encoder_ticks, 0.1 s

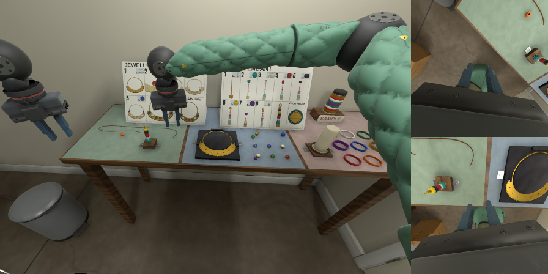R joints 106 11 -97 107 -76 81 -105, 600 194 144, 0 1 -100, 32 -95 -1, 28. L joints -15 81 38 135 99 -112 76, 452 500 180, 0 0 -100, 56 -83 0, 30. Torso joints 500. Head 7 41. Camera 143 16 488, 75 9 -66, 12 -99 0
3258,2174,946,3262,1184,2975,855,28,1878,2965,2478,3585,3176,772,2915,30,500,2126,2510

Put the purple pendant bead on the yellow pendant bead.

3261,2235,930,3319,1174,2967,922,28,1877,2965,2478,3585,3176,772,2915,30,501,2126,2510
